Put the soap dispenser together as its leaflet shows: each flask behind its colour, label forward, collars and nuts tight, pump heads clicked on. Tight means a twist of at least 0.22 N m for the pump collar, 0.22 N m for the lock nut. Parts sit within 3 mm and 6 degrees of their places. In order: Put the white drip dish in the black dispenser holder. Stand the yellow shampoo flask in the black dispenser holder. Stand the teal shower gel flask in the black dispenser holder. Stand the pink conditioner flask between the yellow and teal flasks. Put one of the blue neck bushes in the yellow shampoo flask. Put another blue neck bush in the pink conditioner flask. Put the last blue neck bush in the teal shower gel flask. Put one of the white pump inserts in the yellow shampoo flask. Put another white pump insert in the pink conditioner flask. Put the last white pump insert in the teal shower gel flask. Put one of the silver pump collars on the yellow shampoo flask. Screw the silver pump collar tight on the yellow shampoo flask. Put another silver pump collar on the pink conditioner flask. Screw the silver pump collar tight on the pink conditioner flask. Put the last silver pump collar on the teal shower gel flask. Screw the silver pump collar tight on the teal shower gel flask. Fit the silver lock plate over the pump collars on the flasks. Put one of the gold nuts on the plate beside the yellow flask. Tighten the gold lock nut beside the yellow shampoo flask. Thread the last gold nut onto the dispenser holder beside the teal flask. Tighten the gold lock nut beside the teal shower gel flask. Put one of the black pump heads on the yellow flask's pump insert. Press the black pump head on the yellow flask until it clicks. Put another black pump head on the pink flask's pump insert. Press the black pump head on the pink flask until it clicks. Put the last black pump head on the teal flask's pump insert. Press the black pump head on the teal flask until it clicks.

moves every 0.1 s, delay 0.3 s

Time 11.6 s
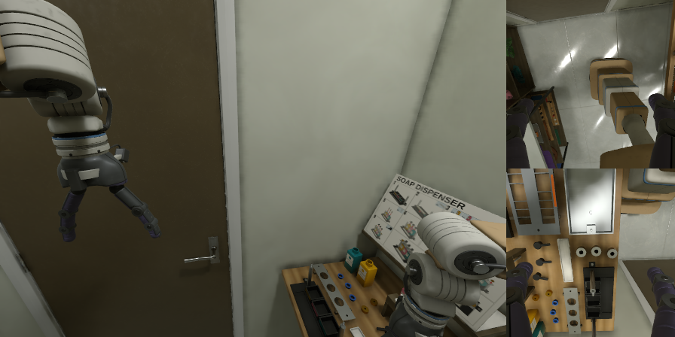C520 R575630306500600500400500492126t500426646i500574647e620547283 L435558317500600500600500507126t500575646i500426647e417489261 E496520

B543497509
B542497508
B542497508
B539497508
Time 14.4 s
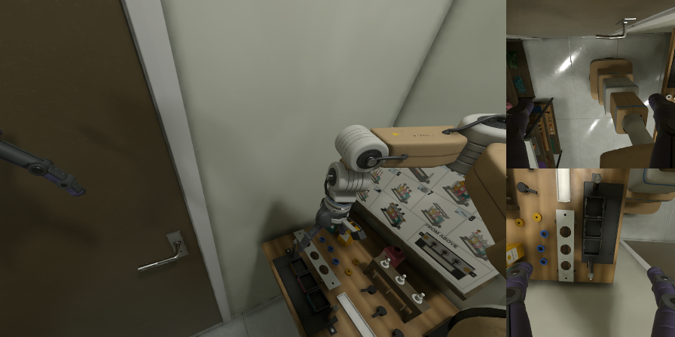C543 R537620332500600500412500452126t500426646i500574647e587538329 L404548285500600500588500547126t500575646i500426647e410480227 E472543

hold
hold
hold
hold
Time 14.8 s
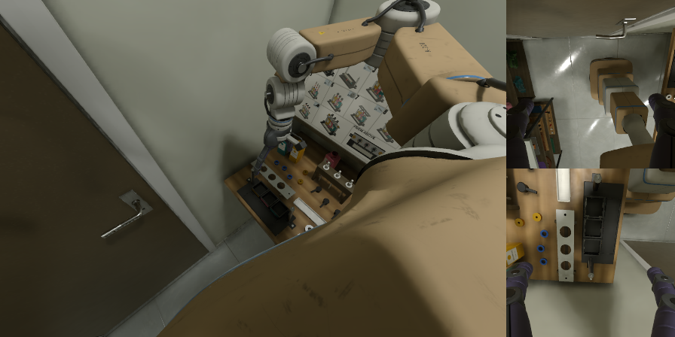C555 R515616340500600500424500435126t500426646i500574647e564534347 L394544267500600500577500564126t500575646i500426647e412476211 E460555

hold
R507508495t500504500i500495500e505501500
R515518491t500512500i500488500e508503498
R524524489e517507497
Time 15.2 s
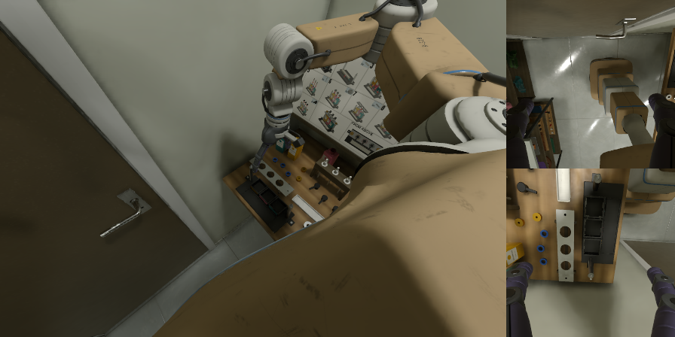C555 R514616340500600500424500435126t500426646i500574647e563533348 L394544266500600500577500564126t500575646i500426647e413476211 E460555

R532527488t500510500i500489500e525513495
R538527488t500507500i500489500e534516490
R542524489t500506500i500489500e537514486
R542522489t500505500i500489500e537511483
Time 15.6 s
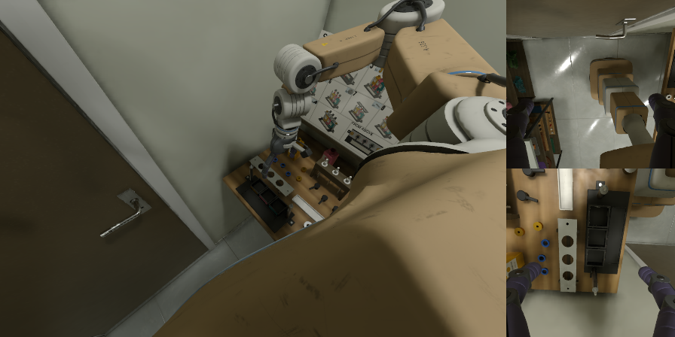C555 R522625337500600500424500435109t500437646i500562647e568535347 L394544266500600500577500564126t500575646i500426647e413476211 E460555

R542522490t500506500i500489500
R540525490t500507500i500489500
R535529490t500508500i500489500
R527536489t500508500i500489500
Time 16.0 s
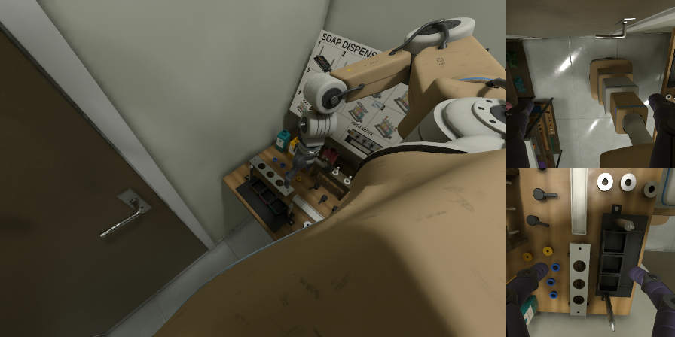C555 R539636333500600500424500434089t500444646i500550647e583541341 L394544266500600500577500564126t500575646i500426647e412476211 E460555

R518540489t500508500i500490500
R511544489t500508500i500495500
R504542490t500508500i500496500
R500535491t500510500
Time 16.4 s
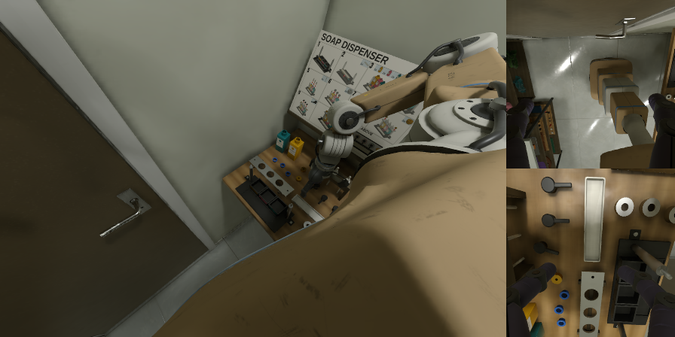C555 R553651329500600500424500435067t500454647i500537647e594545334 L393544266500600500577500564126t500575646i500426647e412476211 E460555

R499525493t500506499i500488498
R499512495t500504500i500499500
Rt500502500i500501500
hold
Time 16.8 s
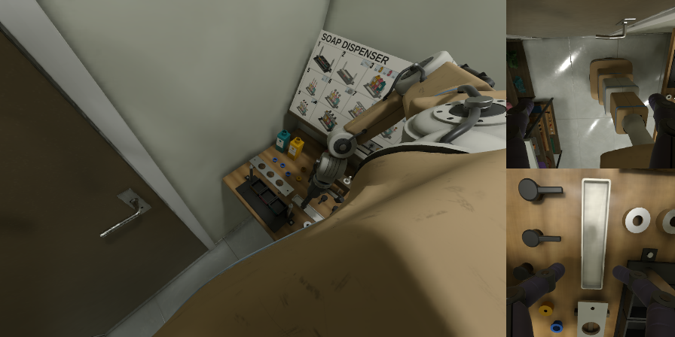C555 R555670325500600500424500435049t500465646i500531647e588555337 L393544266500600500577500564126t500575646i500426647e412476211 E460555

hold
R499507498 L500499498
R499515498500499500500
R499516498
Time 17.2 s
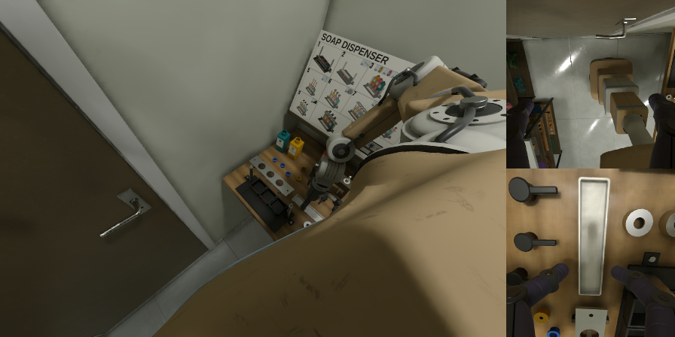C555 R555671325500600500424500434048t500467646i500531647e587556337 L393544266500600500577500564126t500575646i500426647e412476211 E460555

R500515498
R500512498
R500509499
R500504499
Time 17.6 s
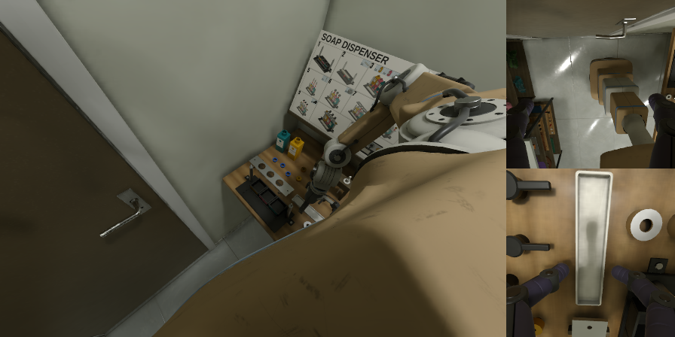C555 R555678324500600500425500434048t500467646i500532647e584560337 L393544266500600500577500564126t500575646i500426647e412476211 E460555

hold
hold
hold
R500499499t500506500i500495500
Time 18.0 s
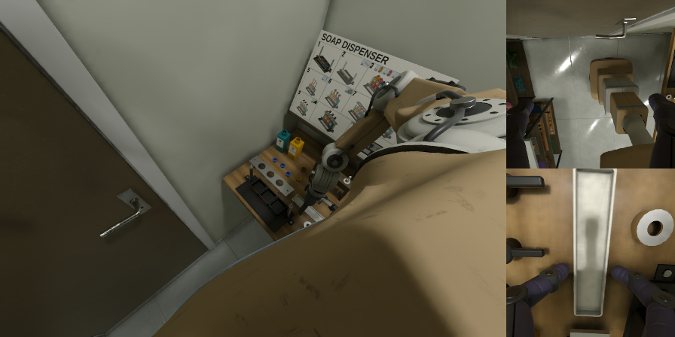C555 R555681324500600500425500434048t500467646i500532647e582562337 L393544266500600500577500564126t500575646i500426647e412476211 E460555

hold
Rt500506500i500495500
Rt500506500i500495500
Rt500506500i500495500
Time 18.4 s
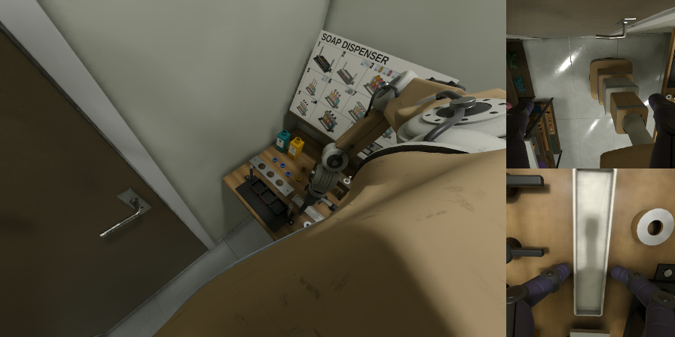C555 R555681325500600500425500434041t500471646i500529647e582562337 L393544266500600500577500564126t500575646i500426647e412476211 E460555

Rt500501500i500498500
Rt500506498i500489497
Rt500512495i500480493
Rt500517493i500474490
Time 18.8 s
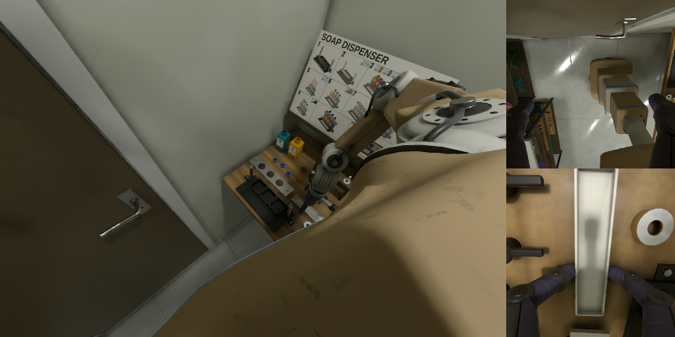C555 R555681325500600500425500434035t500475647i500527647e582562337 L393544266500600500577500564126t500575646i500426647e412476211 E460555

Ri500476491
R500494498t500517494i500475491
R500485498
R495478504
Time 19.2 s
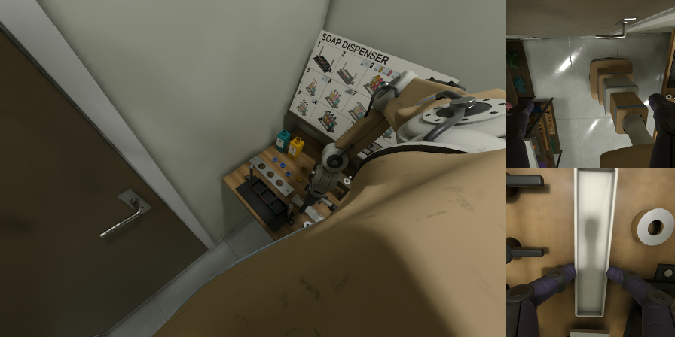C555 R555681325500600500425500434032t500476646i500525646e582562337 L393544266500600500577500564126t500575646i500426647e412476211 E460555

R488477512501500499500
R479476520501501498500
R472474524501501497500
R467473525501501497500
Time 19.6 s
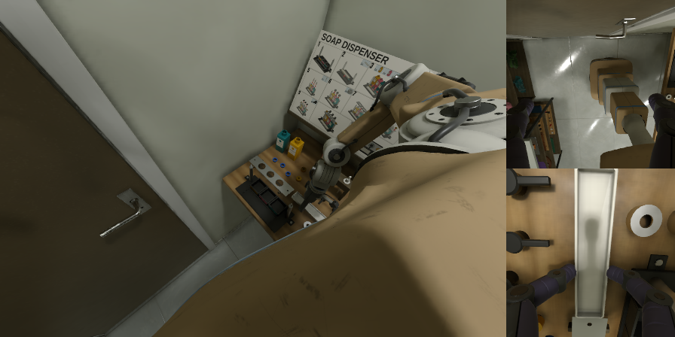C555 R553675326500600500425500434032t500477645i500525646e584559337 L393544266500600500577500564126t500575646i500426647e412476211 E460555

R463473523502500497500
R460476518502500497500e462493515
R456479514502501498500e455494514
R454485507502501498500
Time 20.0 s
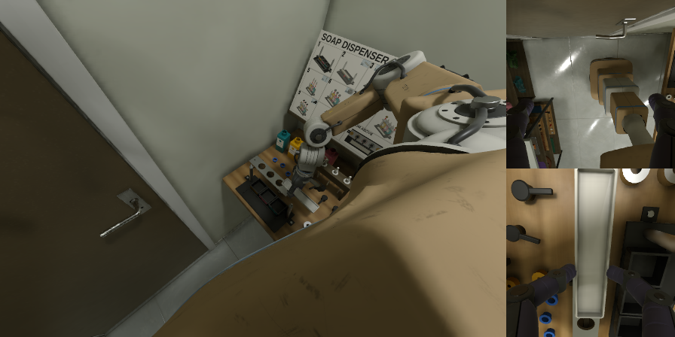C555 R539663338503600503424504435032t500477645i500525646e576555343 L393544266500600500577500564126t500575646i500426647e412476211 E460555

R454493498502500498500
R456502488502500497500
R457510480502501497500
R461518475502501498500
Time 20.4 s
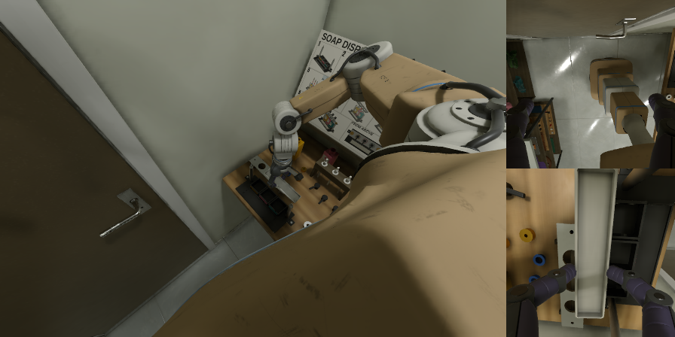C555 R522656342506600505424508436032t500477645i500525646e562553347 L394544266500600500577500564126t500575646i500426647e413476211 E460555

R467524473502501499500
R475525476502500499500
R483522481502500499500
R491514489
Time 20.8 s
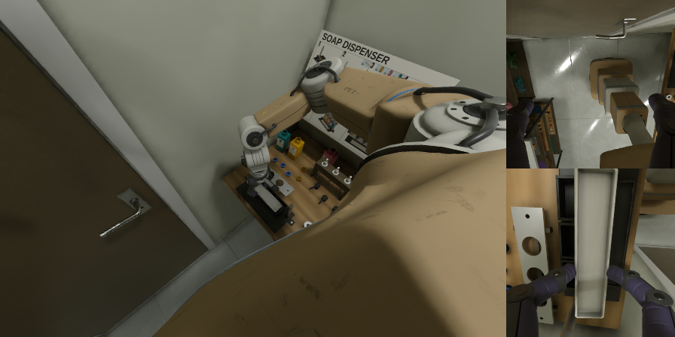C555 R505663334510599507424512437032t500477645i500525646e540560345 L394544266500600500577500564126t500575646i500426647e413476211 E460555

R497506495
hold
hold
hold
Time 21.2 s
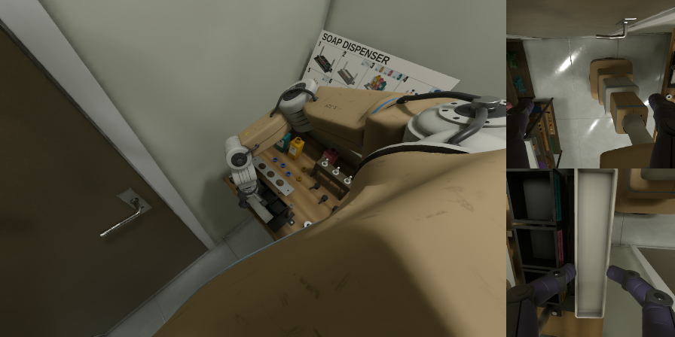C555 R498671328511599509424515437032t500477645i500525646e528568339 L394544266500600500577500564126t500575646i500426647e413476211 E460555

hold
hold
R500501500499500500500
R500503500
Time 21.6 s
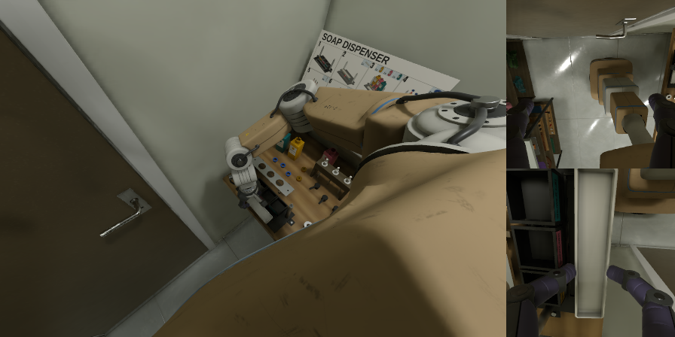C555 R498672328511599509424514437032t500477645i500525646e528568338 L394544266500600500577500564126t500575646i500426647e413476211 E460555

R501504500499500499500
R501504500499500499500
R501504500498500500500
R501504500
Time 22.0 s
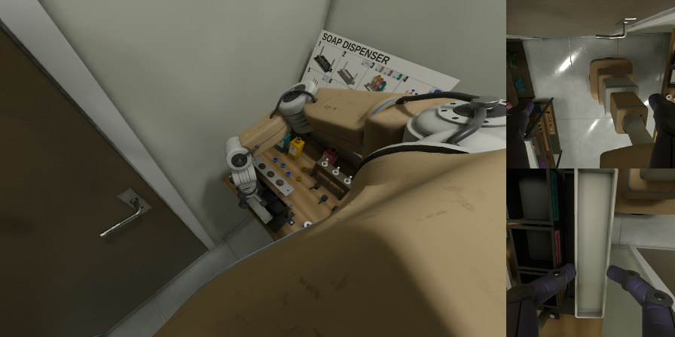C555 R498673328512599508424514437032t500477645i500525646e528569338 L394544266500600500577500564126t500575646i500426647e413476211 E460555

R502504501499500500500
R501504500
R500504499
R500504499500500500500
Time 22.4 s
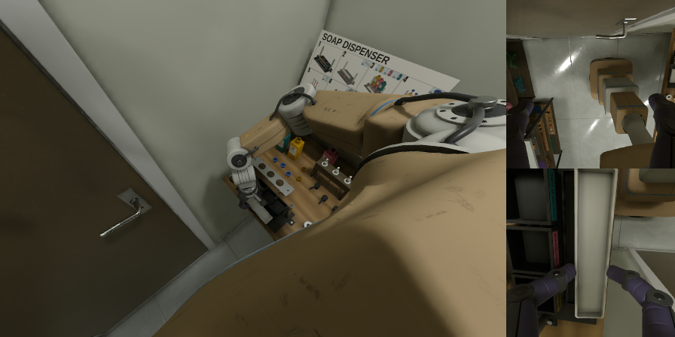C555 R498676329512599505424513437032t500477645i500525646e528570337 L394544266500600500577500564126t500575646i500426647e413476211 E460555

R501503499
R501503499
R501498499
hold
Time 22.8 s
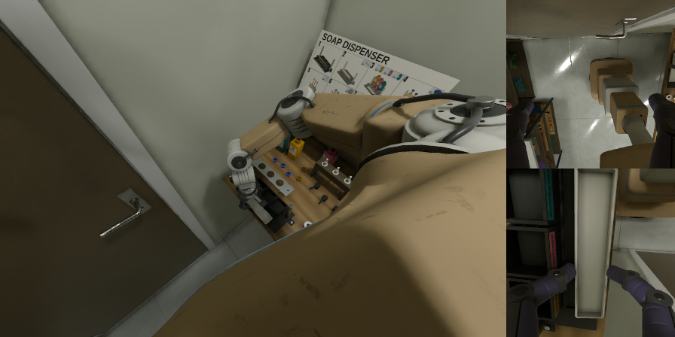C555 R498678329512599505424513437032t500477645i500525646e528571337 L394544266500600500577500564126t500575646i500426647e413476211 E460555

hold
hold
hold
hold
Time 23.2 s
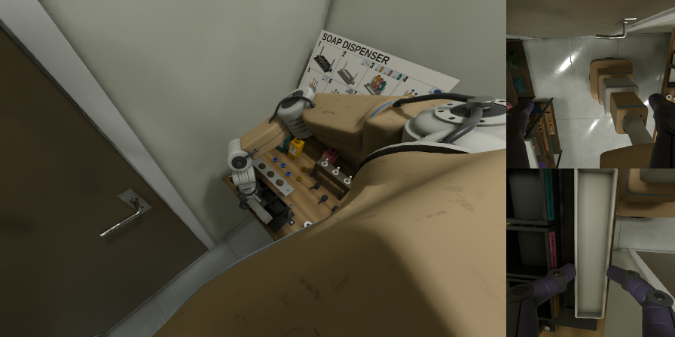C555 R498678329512599505424512437032t500476645i500525646e528571337 L394544266500600500577500564126t500575646i500426647e413476211 E460555

Rt500513496i500480493
Rt500505499i500492498
Rt500499500i500501500
Rt500497500i500503500
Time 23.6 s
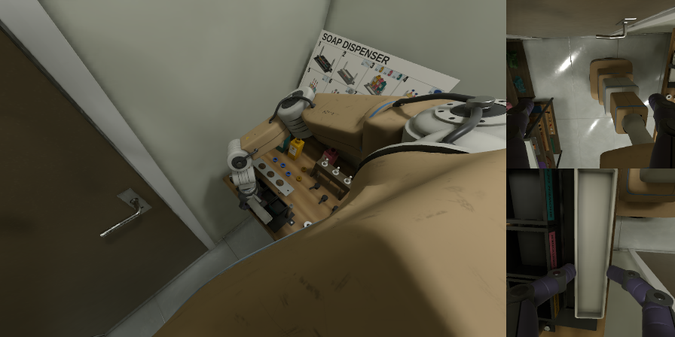C555 R498678329512599505424513437032t500476646i500525646e528571337 L394544266500600500577500564126t500575646i500426647e413476211 E460555

Rt500496500i500505500
hold
Rt500497500i500502500
hold
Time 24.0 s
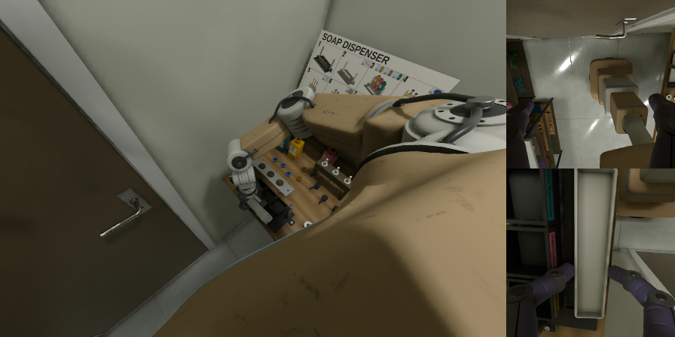C555 R498678329512599505424513437038t500473646i500528646e528571337 L394544266500600500577500564126t500575646i500426647e413476211 E460555

Rt500498500
hold
Rt500499500
R501491499
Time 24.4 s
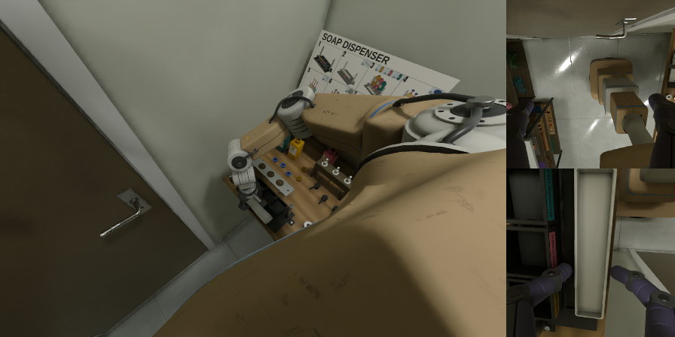C555 R498678329512599505424513437043t500470646i500530646e528571337 L394544266500600500577500564126t500575646i500426647e413476211 E460555

R501483499500501500500
R501486499500512501500
R503493498500525502500
R504498497501533503500
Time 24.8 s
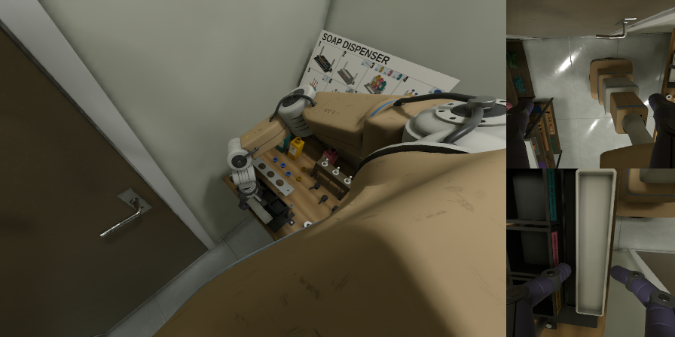C555 R499675329512599505424513437044t500469646i500530646e528571337 L394544266500600500577500564126t500575646i500426647e413476211 E460555

R504499497501536503500
R504500496501537503500
R504500497501536503500
R504500497502536503500e513504501
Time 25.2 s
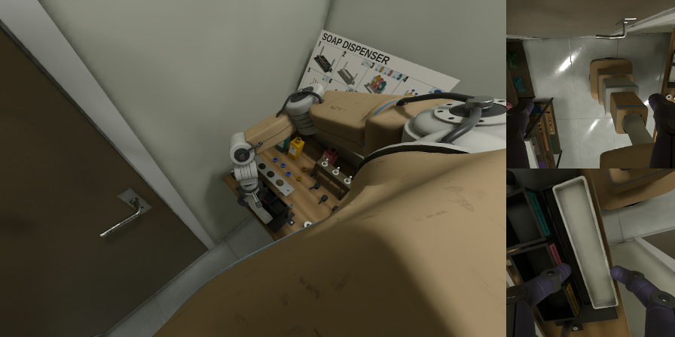C555 R500673328510600501403510477044t500469646i500530646e534571339 L394544266500600500577500564126t500575646i500426647e413476211 E460555

R504499496502537503500e513504500
R504499497501537503500e515505499
R504500497501536504500e515505499
R504500497501533503500e514506498
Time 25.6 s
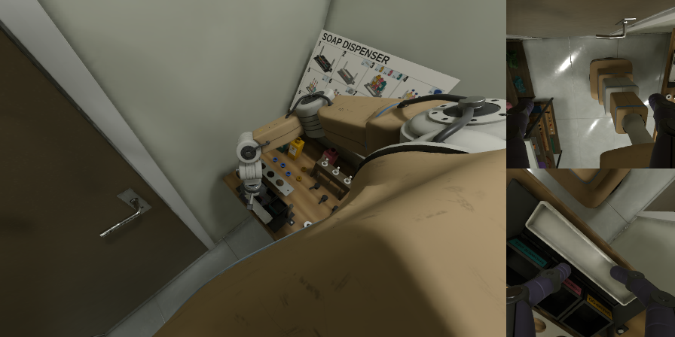C555 R501673327505600500405505532044t500469646i500530646e540574339 L394543266500600500577500564126t500575646i500426647e413476211 E460555

R503499497501529503500e512506498
R502499497501517502500
R501499498500506501500
R500499499500501500500
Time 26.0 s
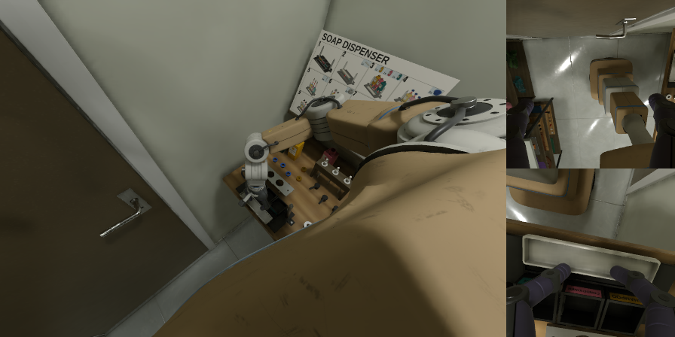C555 R502674326501600499428501570044t500469646i500530646e546576338 L394544266500600500577500564126t500575646i500426647e413476211 E460555

hold
hold
R501504499
R501511499
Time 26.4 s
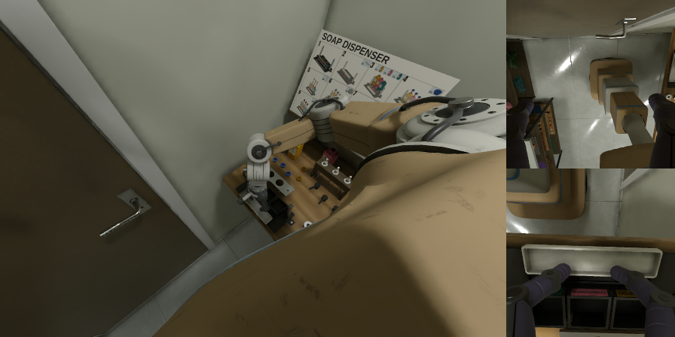C555 R502674326500600500436500577044t500469646i500530646e548576338 L394543266500600500577500564126t500575646i500426647e413476211 E460555

R501510499
R501504499
Ri500501501
R502502498
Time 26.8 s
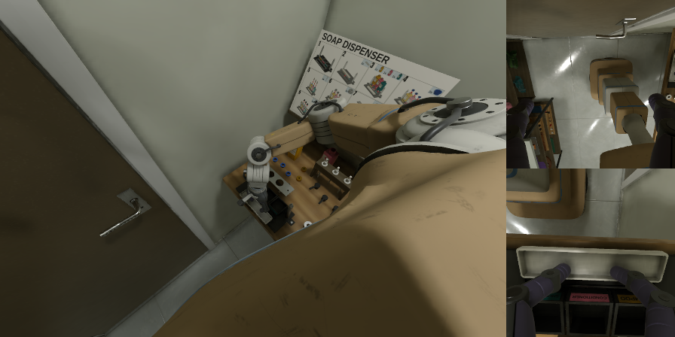C555 R502677326500600500436500577044t500469646i500529646e547578337 L394543266500600500577500564126t500575646i500426647e413476211 E460555

R503501498i500502501
R504500499
R505500500
R505500501t500499501
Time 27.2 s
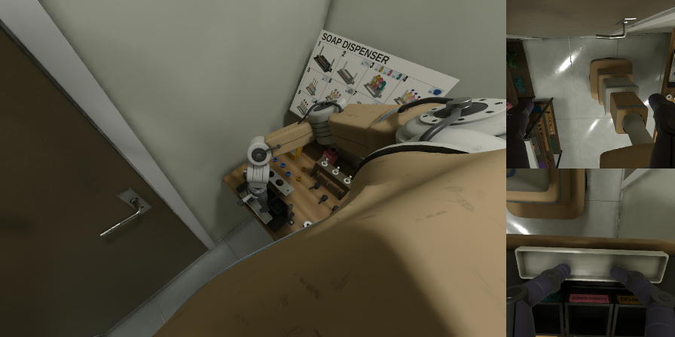C555 R502677326500600500436500577044t500469646i500530646e547578337 L394543266500600500577500564126t500575646i500426647e413476211 E460555

R505500502i500501502
R505500502
R506500502
R506500502i500502501
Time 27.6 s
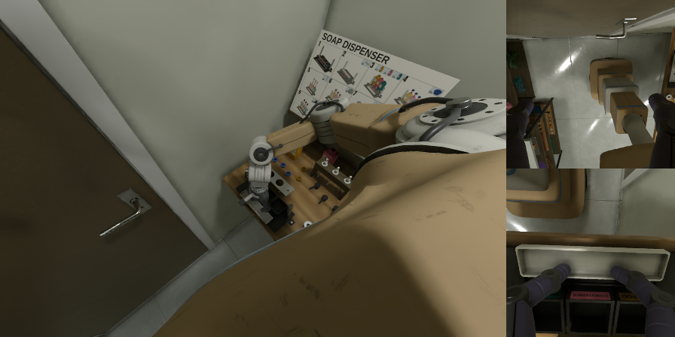C555 R504677327499600500436500577045t500469646i500530646e549578337 L394543266500600500577500564126t500575646i500426647e413476211 E460555

R506500502
R504499502t500500499i500500499
R504499502
R504499502
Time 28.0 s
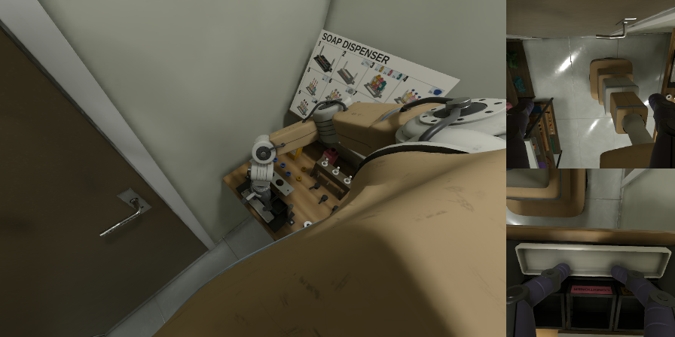C555 R506677328500600500436500577046t500469647i500531648e551577338 L394543266500600500577500564126t500575646i500426647e413476211 E460555

R502500500
R501501500
hold
hold
